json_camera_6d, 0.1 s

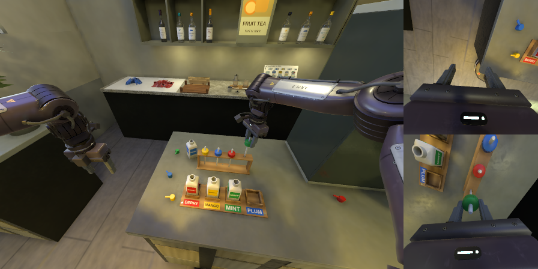R 230 36 643, 0 77 63, -30 -60 74, 35. L -379 135 511, 0 78 63, 100 -1 0, 72. Base. Camera 648, 0 -78 -63
{"right": {"position": [0.230, 0.036, 0.643], "rotation": [-0.953, 0.189, -0.239, -0.304, -0.603, 0.737], "gripper": 0.035}, "left": {"position": [-0.379, 0.135, 0.511], "rotation": [-0.005, -0.627, 0.779, 1.000, -0.006, 0.002], "gripper": 0.072}, "base": [0.000, 0.000, 0.000]}

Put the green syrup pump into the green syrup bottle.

{"right": {"position": [0.221, 0.021, 0.608], "rotation": [-0.921, 0.244, -0.305, -0.391, -0.582, 0.714], "gripper": 0.026}, "left": {"position": [-0.379, 0.135, 0.511], "rotation": [-0.005, -0.627, 0.779, 1.000, -0.005, 0.003], "gripper": 0.072}, "base": [0.000, 0.000, 0.000]}
